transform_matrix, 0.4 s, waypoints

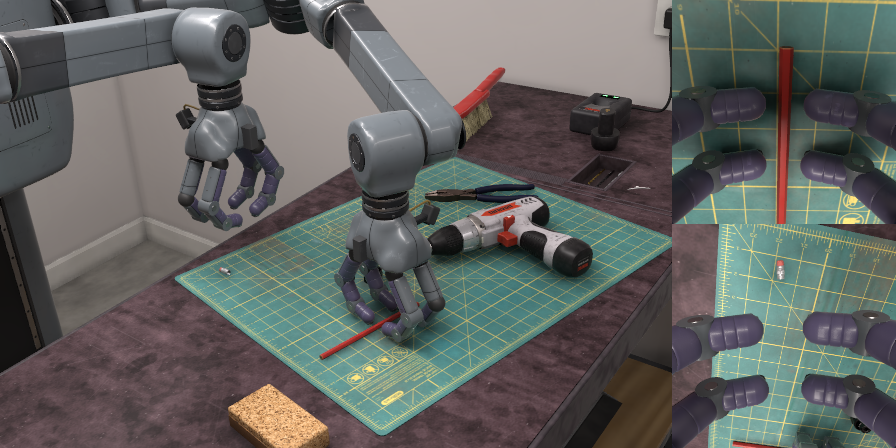R 461 140 109, -1 0 -100, 0 100 0, 22, tips 22 -21 156, 22 21 156, -22 20 156, -22 -20 156. L 709 173 -1, 0 1 -100, 98 -21 0, 21, tips 22 20 156, 22 -20 156, -22 -21 156, -22 21 156. Camera 1252 -571 654, -57 67 -47, 78 62 -6
right matrix: -1.000 -0.001 -0.006 0.461 -0.001 1.000 -0.004 0.140 0.006 -0.004 -1.000 0.109; gripper: 0.022; thumb: 0.022 -0.021 0.156; index: 0.022 0.021 0.156; middle: -0.022 0.020 0.156; ring: -0.022 -0.020 0.156
left matrix: 0.210 0.978 0.000 0.709 0.978 -0.210 0.006 0.173 0.006 -0.001 -1.000 -0.001; gripper: 0.021; thumb: 0.022 0.020 0.156; index: 0.022 -0.020 0.156; middle: -0.022 -0.021 0.156; ring: -0.022 0.021 0.156

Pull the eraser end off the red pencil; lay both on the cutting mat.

right matrix: -1.000 0.000 -0.006 0.462 0.000 1.000 -0.004 0.140 0.006 -0.004 -1.000 0.109; middle: -0.022 0.020 0.155
left matrix: 0.210 0.978 0.000 0.709 0.978 -0.210 0.006 0.174 0.006 -0.001 -1.000 0.010; gripper: 0.022; index: 0.022 -0.021 0.156; ring: -0.022 0.020 0.156
